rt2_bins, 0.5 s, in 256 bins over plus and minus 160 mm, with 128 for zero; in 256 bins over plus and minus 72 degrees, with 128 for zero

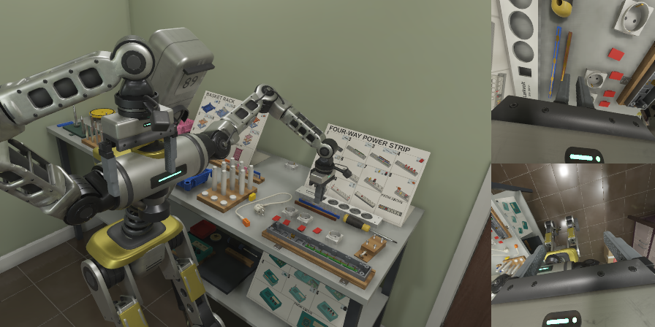R 282 -192 471, 0 0 -100, 0 -100 0, 110. L 275 566 77, 0 -1 -100, 1 -100 1, 13. Base. Camera 775 -522 793, -55 70 -45, 77 64 5

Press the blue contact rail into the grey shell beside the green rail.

0 128 128 128 128 128 128 0 100 162 121 128 128 127 224 128 128 128
